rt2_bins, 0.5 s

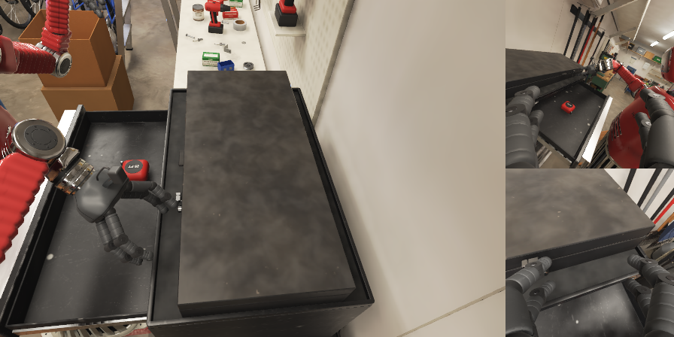R 491 -237 163, 69 -29 -66, -31 -95 10, 100, tips 18 -58 146, 18 58 146, -18 58 146, -18 -58 146. L 250 362 329, 34 -94 -10, -85 -35 39, 126, tips 18 74 147, 18 -74 147, -18 -74 147, -18 74 147. Camera 607 -525 684, 13 63 -77, 99 -11 7

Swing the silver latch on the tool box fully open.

0 128 151 129 128 128 128 51 128 127 128 128 128 128 128 128 128 128 128 128 128 128 128 128 128 128 0 128 128 128 128 128 128 128 128 128 128 128 128
